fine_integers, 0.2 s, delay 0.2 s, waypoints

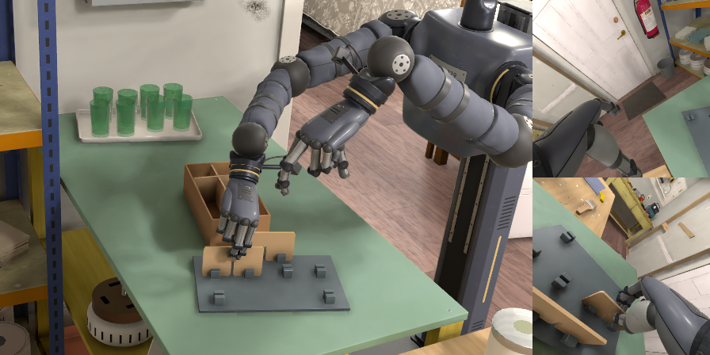R 694 101 869, 26 -2 -97, 36 93 8, 3, tips 15 38 125, 24 57 125, 6 55 126, -10 40 66, -22 39 60. L 707 344 1155, 0 0 -100, -100 0 0, 96, tips 15 12 123, 23 -106 124, 6 -106 125, -10 -40 67, -22 -39 60. Base. Camera 1432 1296 1771, -49 -74 -46, -85 51 9
69395,10124,86941,5461,28265,482,290,1505,3814,12480,2353,5673,12516,645,5537,12565,-965,4027,6584,-2153,3875,5977,70678,34443,115481,22222,-22194,-16,9600,1515,1230,12299,2320,-10556,12428,596,-10620,12529,-990,-4033,6657,-2165,-3890,5951,0,0,0

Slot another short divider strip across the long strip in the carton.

69377,10130,90070,5463,28267,480,0,1500,4227,12336,2358,5133,12525,640,5309,12536,-969,3919,6475,-2138,3874,5982,70727,34447,115428,22223,-22195,-17,9600,1511,1198,12309,2307,-10567,12423,600,-10621,12529,-987,-4003,6629,-2131,-3878,6044,25,0,6
